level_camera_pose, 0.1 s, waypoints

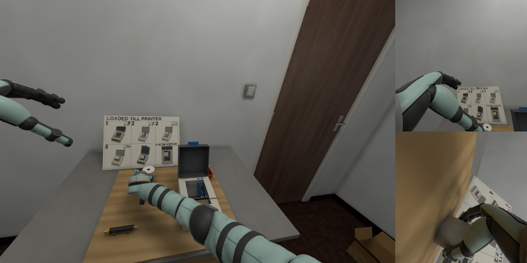R -208 523 587, 35 50 79, -91 0 41, 57, tips 13 3 104, 18 70 105, 4 74 105. L -220 102 230, 39 61 69, 60 40 -69, 81, tips 13 10 103, 18 -89 104, 3 -89 105. Base. Camera 1367, 4 41 91, 100 -9 0
R448631397535550579409500541057t500500500i500500500m500500500 L445525307539561569560540431081t500500500i500500500m500500500 B500500500

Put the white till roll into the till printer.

R448631397535550579409500541037t502532495i499480497m500488498
